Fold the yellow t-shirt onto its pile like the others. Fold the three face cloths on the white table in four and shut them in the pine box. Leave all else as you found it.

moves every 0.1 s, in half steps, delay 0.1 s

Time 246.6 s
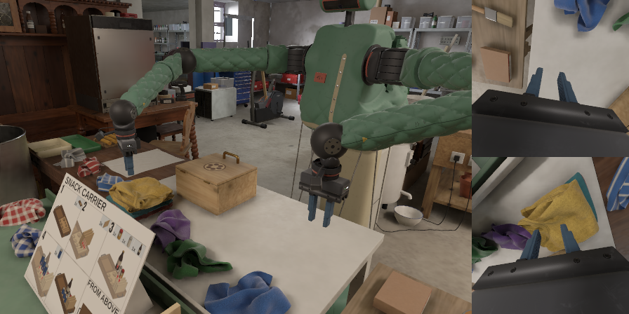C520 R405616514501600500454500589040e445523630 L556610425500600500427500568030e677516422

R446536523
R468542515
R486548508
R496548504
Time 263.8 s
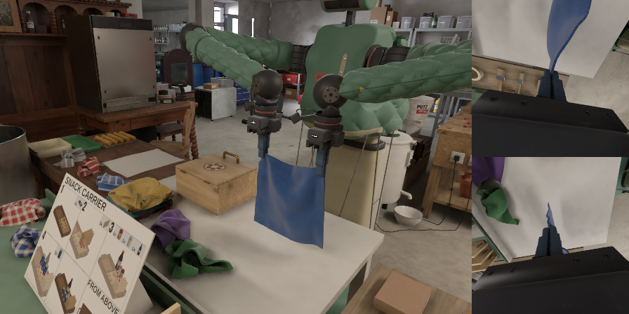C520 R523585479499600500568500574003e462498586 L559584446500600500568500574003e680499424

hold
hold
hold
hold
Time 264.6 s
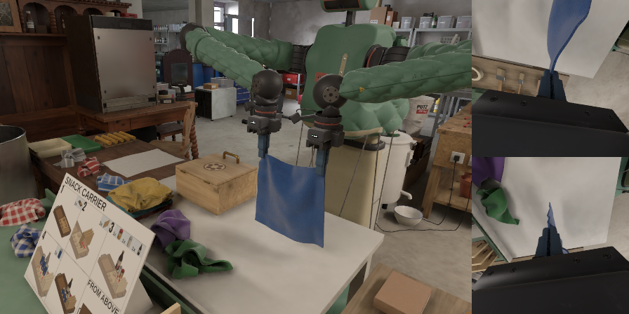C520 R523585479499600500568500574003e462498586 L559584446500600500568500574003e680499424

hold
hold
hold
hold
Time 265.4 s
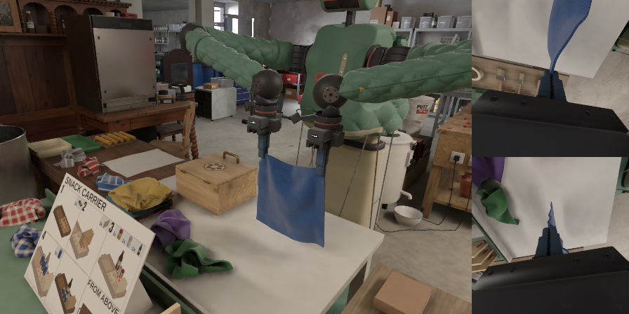C520 R523585479499600500568500574003e462498586 L559584446500600500568500574003e680499424

hold
hold
hold
hold
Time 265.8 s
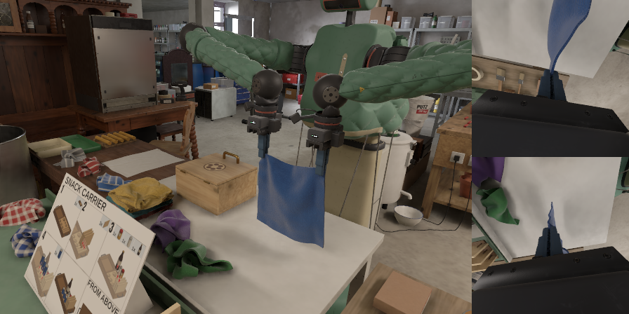C520 R523585479499600500568500574003e462498586 L559584446500600500568500574003e680499424

hold
hold
hold
hold
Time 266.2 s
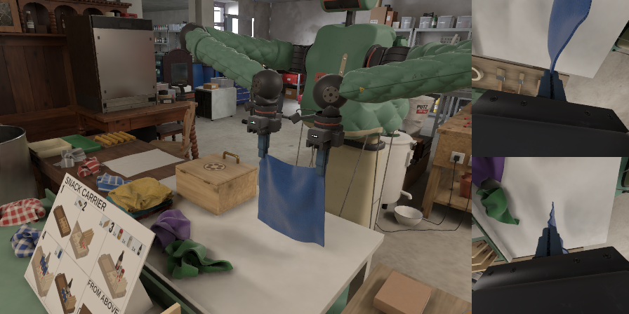C520 R523585479499600500568500574003e462498586 L559584446500600500568500574003e680499424

hold
hold
hold
R499518532496500502500 L507518526496500504500
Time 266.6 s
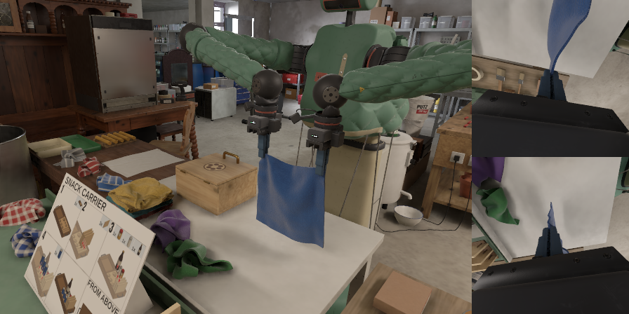C520 R523585479499600500568500574003e462498586 L559584446500600500568500574003e680499424

R497538562492500506500 L513540550492500506500
R499544574490500508500 L515546560492500508500
R503540568492502508500 L517540556492500508500
R517534558492502506500 L527536549492500506500
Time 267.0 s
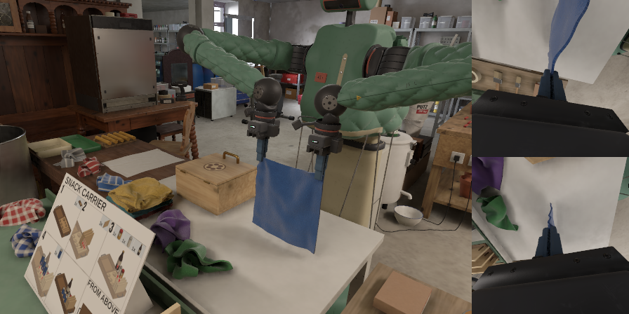C520 R523593491495600494567508574003e458500593 L562593455495600495567507574003e681502424

R531526545494500506500 L533526543492500506500
R539520541496500504500e500508496 L539520541
R541520541498500502500e502508492 L541520543498502504500
R539520545498500502500 L539520547
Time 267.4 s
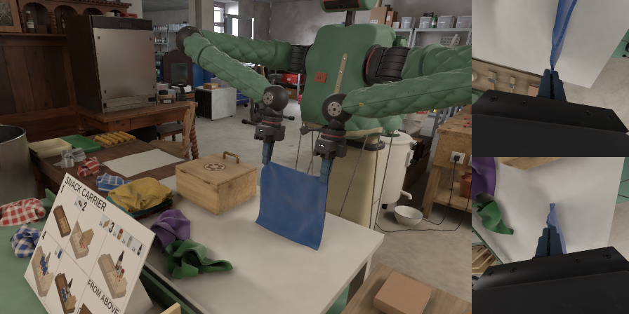C520 R530599501491599490567513573003e456501596 L569599464491599491567513573003e684506424

R537518545 L537518545500500500500
R535526545502500498500 L537526543502500496500
R533534541504500496500 L533532539504500496500e502532500
R535540539506500494500 L533538539506500494500e502536498
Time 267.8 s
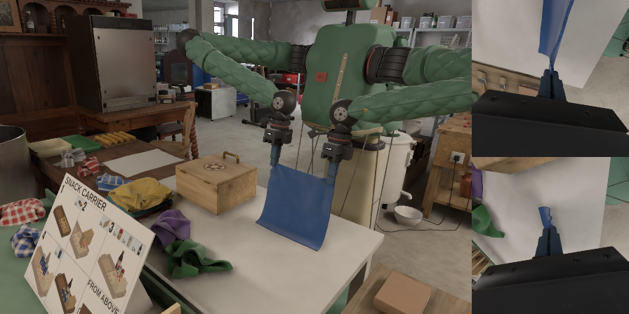C520 R537605510491599491567513573003e456504595 L577605474491599491568512573003e688510424

R535538535506500494500 L533538537506500494500
R533538535506500494500 L533538535506500494500
R531542535508500494500e504534486 L533542537508500494500
R531546535508500492500 L531544537508500494500
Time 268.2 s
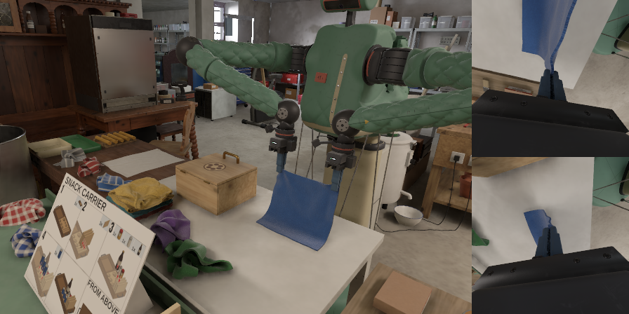C520 R545614518496600495568506573003e456511594 L584614481496600496568506573003e689516424

R527542531508500492500 L527542531508500492500e488528496
R516528522 L516526520e494526498
L506506508e500512502
hold
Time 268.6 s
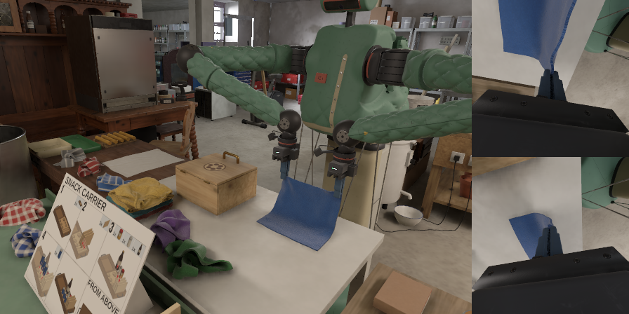C520 R549622522500600500568500574003e457519592 L589622486500600500568500573003e688521424

hold
hold
hold
L498498502
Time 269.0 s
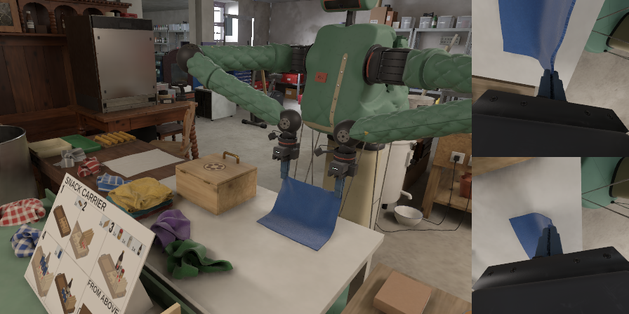C520 R549622522500600500568500574003e457518592 L589622486500600500568500573003e688521424

R500500502 L498498502
hold
R500498502 L500498502
hold
hold
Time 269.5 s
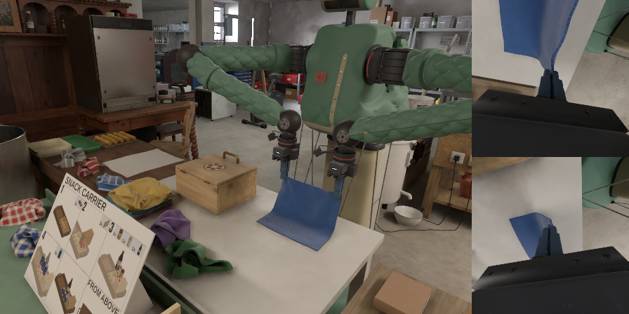C520 R549622522500600500568500574003e457518592 L588622486500600500568500573003e688521424

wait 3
R488508488506500494500 L488506488506500496500
R475518472510500490500 L475516472510500490500
R469522467512500488500 L469522465512500488500
R469520469512500488500 L469522467514500488500
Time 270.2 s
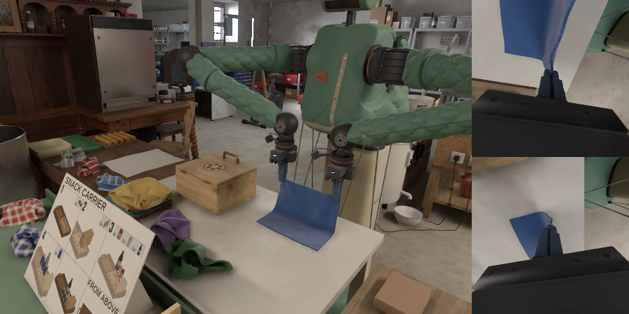C520 R546624519504600504568495574003e456520593 L586624483504600504568494573003e685521423

R471520471514500488500 L473522469514500488500
R473524471514500488500e508530486 L475522470512500488500
R475528472514500488500 L475526472512500488500
R475528474514500488500 L477528472514500488500e444506493
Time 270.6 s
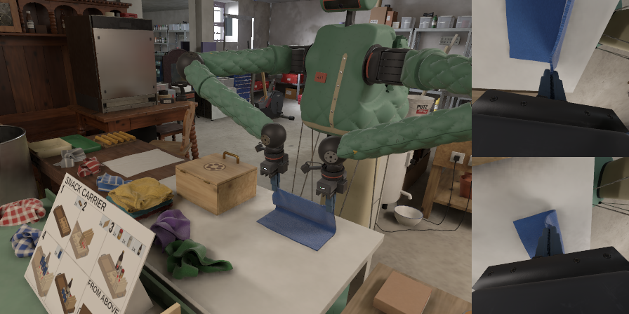C520 R540630511513598515566480572003e457526592 L579630475513598515567480572003e677522422

R477530474514500486500 L477530474514500488500e442512495
R476532476514500486500 L475530474514500486500e442520495
R478534478514500486500 L478532476516500486500e442520495
R480536478516500486500 L480534476516500486500
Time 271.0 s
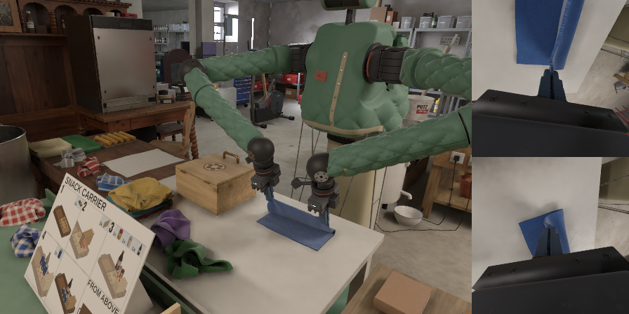C520 R534637505523594525563466569003e459534589 L574637468523594525564466569003e667524421

R480532478518502486500 L480532476516500484500
R480532478518500484500 L482534480518500484500
R482540482514500486500 L482538484516500486500
R484538486512500490500 L484538486512500488500
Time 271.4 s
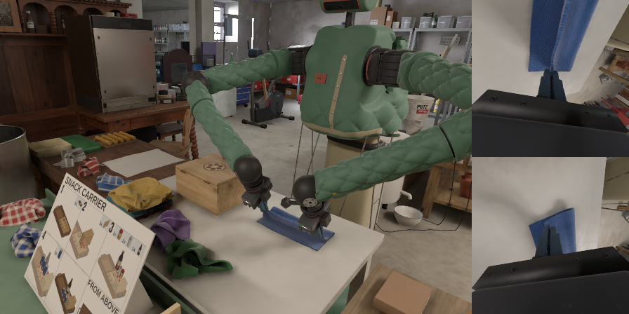C520 R529645500534586537558450564003e463545585 L569645463534586537559449563003e656529420

R492522494508500494500 L492522492506500494500
hold
hold
L502496504
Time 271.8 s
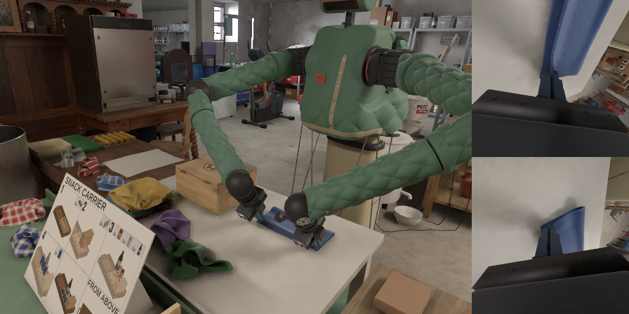C520 R527651497539582542556442560003e466551582 L567651460539582543556442560003e650534421

hold
hold
R498500500 L500500500
L500500500
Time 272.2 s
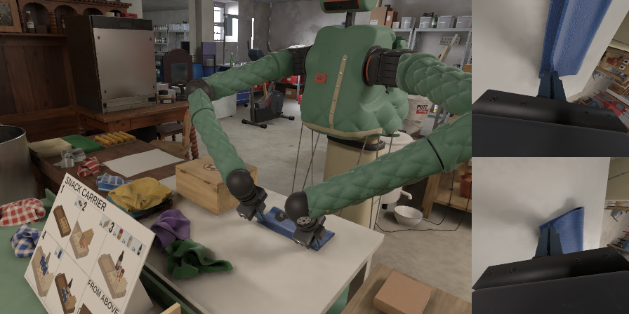C520 R527651498539582542556443560003e466551582 L567651461538582542556443560003e650534421

hold
hold
hold
R500496502500500500515 L500494502500500500515
R498494500 L500494500
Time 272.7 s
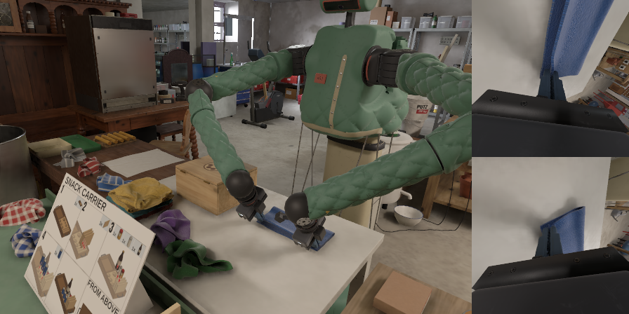C520 R527651497539582542556443560003e466551582 L567651460538582542556443560003e650534421

hold
L500496502
hold
hold
hold
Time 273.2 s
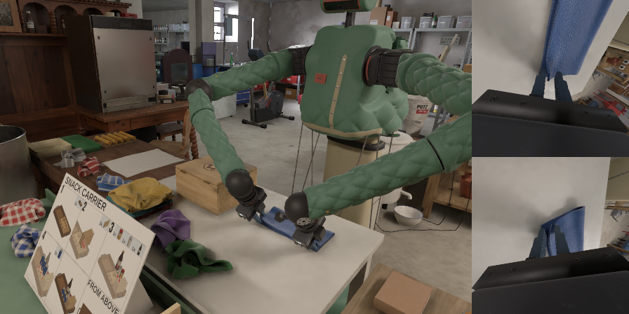C520 R527651497539582542556443560018e466551582 L567651460538582543556443560018e650534421

hold
hold
hold
R502496504 L502496504
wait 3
R494484496 L494482496
R488470488 L488468488
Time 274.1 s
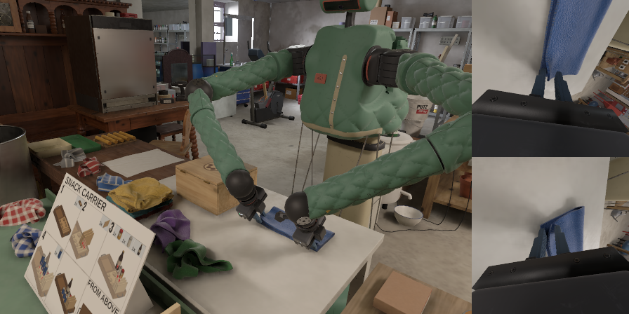C520 R527651497539582542556443560018e466551582 L567651460538582543556443560018e650534421

R486462484 L484462486
R488466488 L486466488
R492480494 L492478492
hold
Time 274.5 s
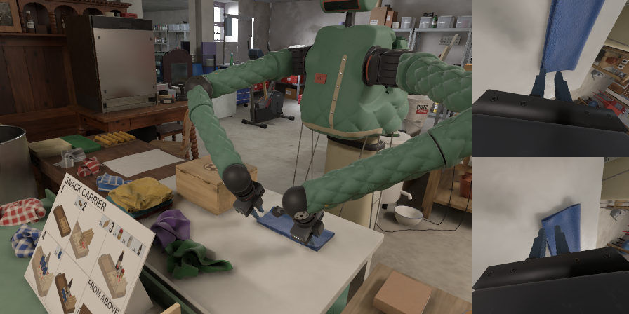C520 R524644494539582542556443560018e465548581 L564644457538582543556443560018e650531421

hold
hold
R490484498494496504512 L504490504492488500512
R478474490488494508500 L508484506484476500500e516484498
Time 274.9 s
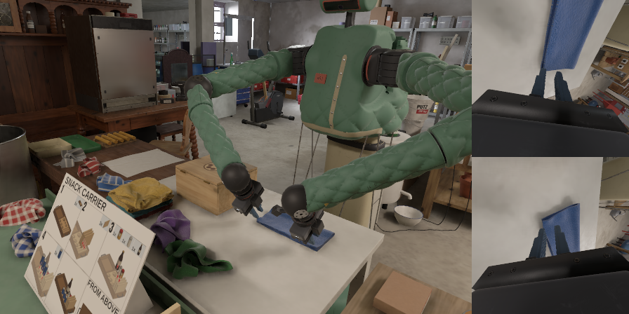C520 R524644493538582542556443560018e465547581 L564644457538582542555443561018e650531421

R472468487484494510500 L510480506480472502500
R472470489484494510500e498474496 L510480504480472502500
R472466489486494510500 L510480502480472502500
R474470489486494508500 L508482502480472502500
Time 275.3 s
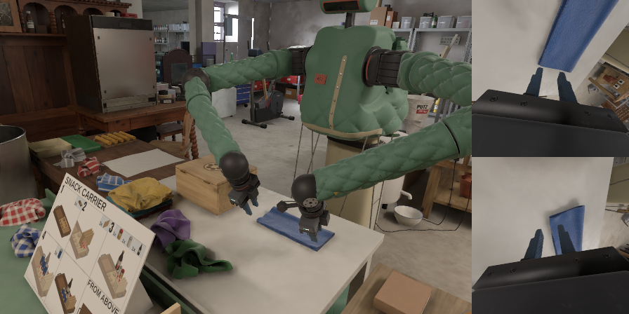C520 R517637490530589534556454569030e463541583 L566640457528589537541454579030e657526420

R474472489486494508500 L510484504480472502500
R472468487486494510500 L510482502480472502500
R472470487486494510500 L510482502480472502500
R472468489486494510500 L510482504480472502500
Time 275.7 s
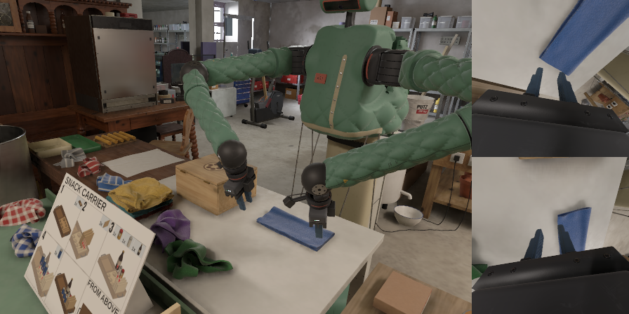C520 R511631487522594526556466575030e461534585 L568637457520594528523468592030e665523420

R474468489484494508500 L510480502480472502500
R474468487484492508500 L510480502482472502500
R472470487486494510500 L512482504482472500500
R472472487488494508500 L510486504484472502500e504494502
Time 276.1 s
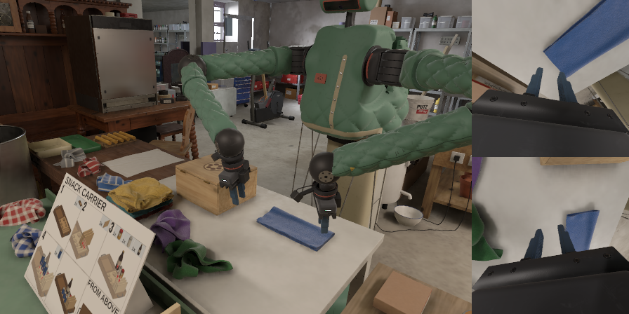C520 R505625483515598516554478582030e459528588 L570633457513598518503482598030e671520421

R468476483490492506500e504492492 L508496508490470504500e504500502
R462480479492492506500 L506504514496468504500e510506500
R461480475494494506500 L506506516498466504500
R462486477494494504500 L508510516498466504500
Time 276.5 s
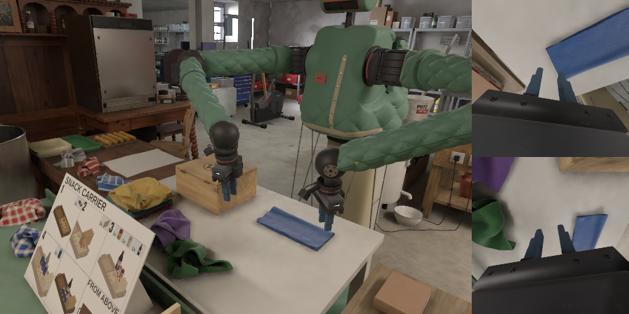C520 R498620479509599510550486585030e458523588 L572633458507599514480488597030e676519422

R462482477494492504500 L506510516498466506500
R460482477494492504500 L504508516498466506500
R462482477494492506500 L506508516498468504500
R460482477492494506500 L506508516498468506500
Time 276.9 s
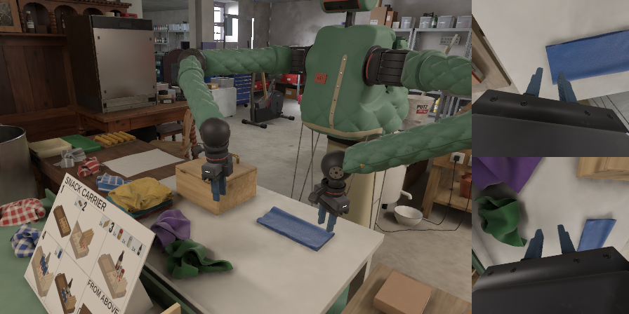C520 R489617473506600507546491589030e459522587 L573636461500599513456488589030e680522422

R462482477492494504500 L506506514498468506500e506510502
R460482477494492504500 L506508514498466506500e502510502
R462482477494492506500 L504508516498466506500e504508500
R466484479494494506500 L506508516500468504500
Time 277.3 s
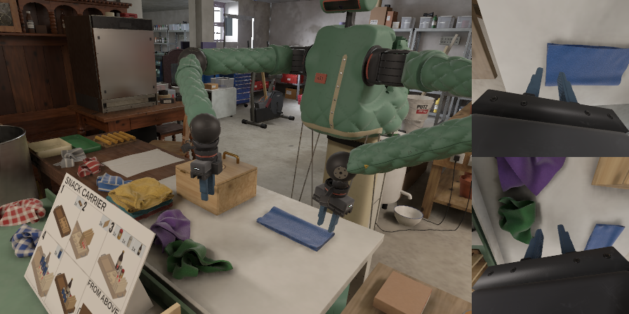C520 R480614467502600502541497591030e459521586 L574638464493599511435487575030e684524423

R480488488496496502500 L504502510500480502500
R492492498 L502498504
hold
hold
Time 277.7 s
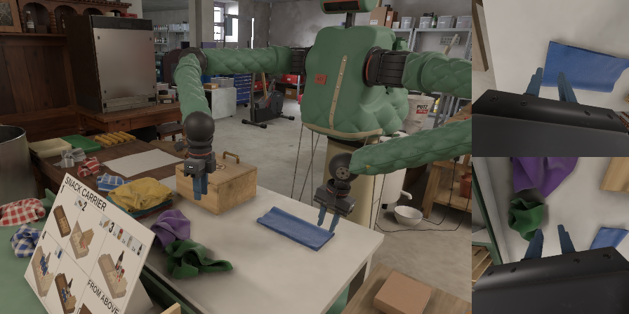C520 R476613464500600500539500592030e460521586 L575640465490599510427486567030e686525424

L496536506504500504508
L492570506506500508500
L492570506504500506500
L494548508e466522495
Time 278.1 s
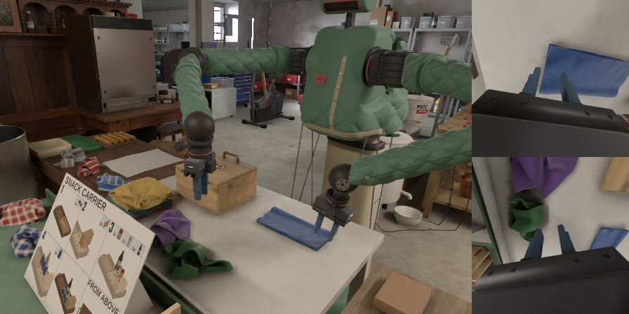C520 R476613464500600500539500592030e460521586 L574649466487598513428482566038e684529423

L496522506e472506495
hold
L500502504
hold
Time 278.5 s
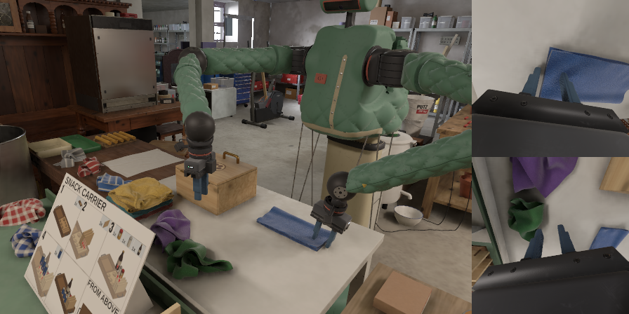C520 R476613464500600500539500592030e460521586 L573654466486598513428481566038e680531423

L500502504500500502497
hold
hold
L500502504502500500500
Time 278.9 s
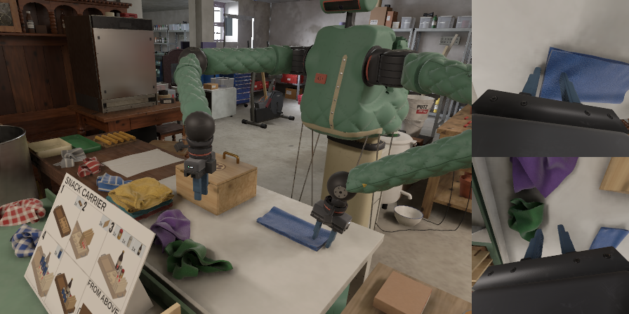C520 R476613464500600500539500592030e460521586 L573654466486598512428482566036e680531423

L498500506502500500497
hold
L498500504500500502497
hold
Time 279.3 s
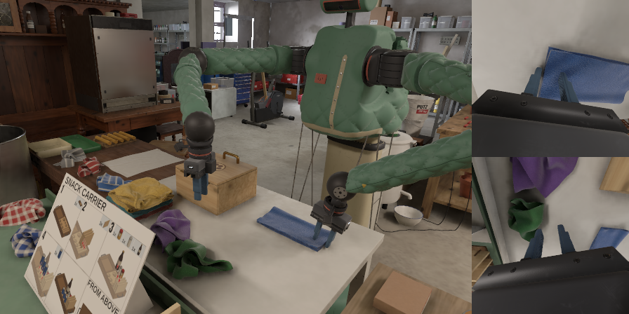C520 R476613464500600500539500592030e460521586 L573654466486598512427482566031e680531423

L500500504502502502497
hold
L500500504500500500497
hold
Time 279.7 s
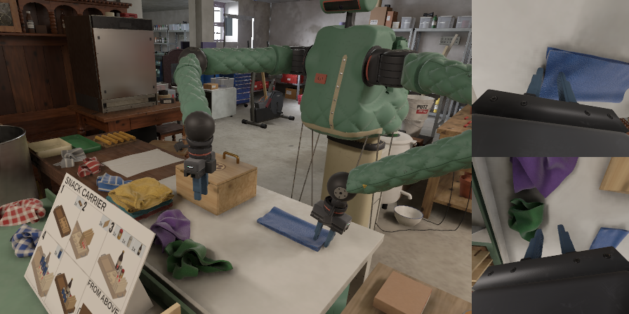C520 R476613464500600500539500592030e460521586 L573654466486598513428481567026e681531423

L500500504500500500497
hold
L500498502500500500497
hold
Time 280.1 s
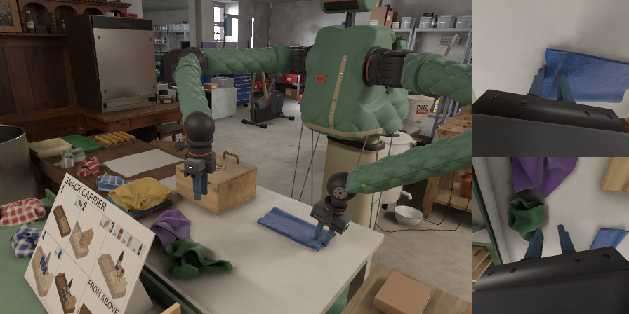C520 R476613464500600500539500592030e460521586 L573654466486598513428481567022e680531423

L502500502500500500497
hold
L502500502498500500497
hold
